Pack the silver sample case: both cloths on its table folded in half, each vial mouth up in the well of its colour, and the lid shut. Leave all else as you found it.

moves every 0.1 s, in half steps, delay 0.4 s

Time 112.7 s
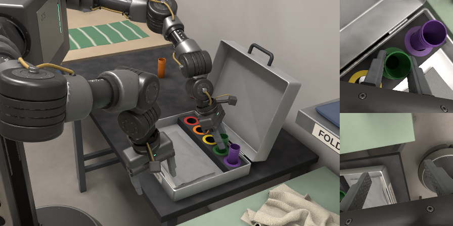C533 R503665437520597511415523453085e453576385 L558694517546587481463500407033e501606579

hold
hold
hold
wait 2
L498490502
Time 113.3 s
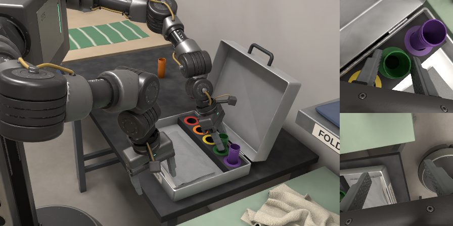C533 R503665437520597511415523453085e453576385 L558694517546587481463500407046e501606579

L492460506
L485430518
L467424549500504500500
L450440582500506500500
L441466608500508502500e500460628
L438488620500510502520e488474636
L438498624500510502500e480482637
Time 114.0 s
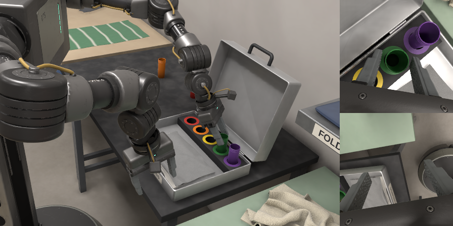C533 R503665437520597511415523453085e453576385 L556685519546587481462500407046e502598587

L436500624500510502500e470486637
L440500626500510502500e458490637
L446500628500510500500e446494638
L460502633500512500500
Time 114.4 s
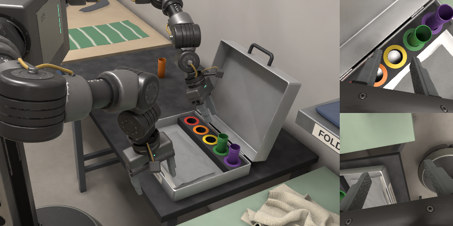C533 R503665437520597511415523453085e453576385 L545679539545587479457500410055e501592612

L480500635500512502500
L510502634500512502500
L536502627500512500500
L562504616498512500500e450502560
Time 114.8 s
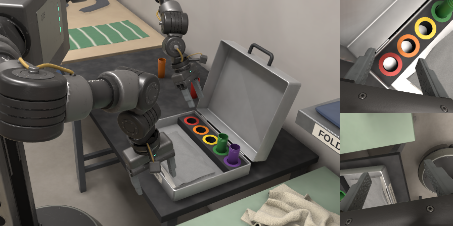C533 R503665437520597511415523453085e453576385 L534678564544587476451500413066e491590639

L581504600498510500500e479502525
L594508571500508500500e508504492
L595514539500508500500e531512469
L578522500e543520453
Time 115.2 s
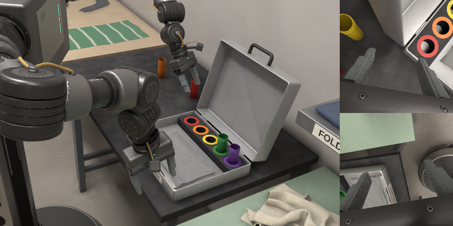C533 R503665437520597511415523453085e453576385 L537679589541587472444500417066e478592658

L555520474500502498500e539516453
L527514473e525512469
hold
hold
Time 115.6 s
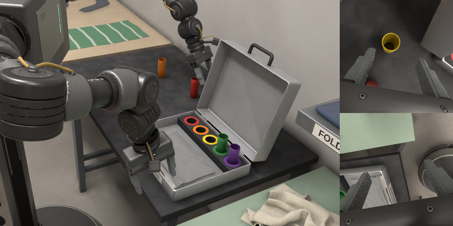C533 R503665437520597511415523453085e453576385 L555681602539587469439499421066e482593653

hold
L500504498500500500486
L500528496502500500500
L498554496
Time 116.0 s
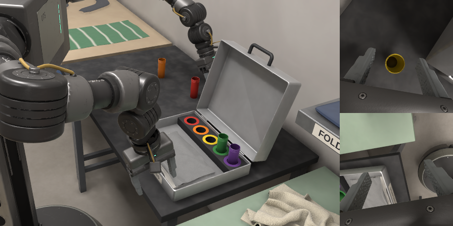C533 R503665437520597511415523453085e453576385 L560683598539586469438500421066e485595649

L498564498
L498558500
L500534500
L498514500500498500460
